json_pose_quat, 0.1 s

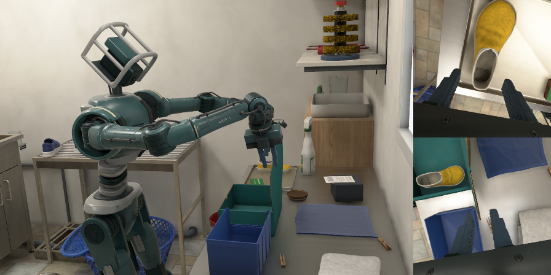R 627 -190 1166, 16 25 -95, 99 1 17, 25. L 513 583 982, -2 0 -100, 2 -100 0, 63. Base. Camera 805 -1575 1598, -26 94 -24, 97 25 -6
{"right": {"position": [0.627, -0.190, 1.166], "rotation": [0.031, -0.687, -0.710, -0.149], "gripper": 0.025}, "left": {"position": [0.513, 0.583, 0.982], "rotation": [0.002, -1.000, -0.012, 0.009], "gripper": 0.063}, "base": [0.000, 0.000, 0.000]}

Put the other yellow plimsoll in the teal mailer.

{"left": {"position": [0.526, 0.580, 0.945], "rotation": [0.002, -1.000, -0.007, 0.008]}}
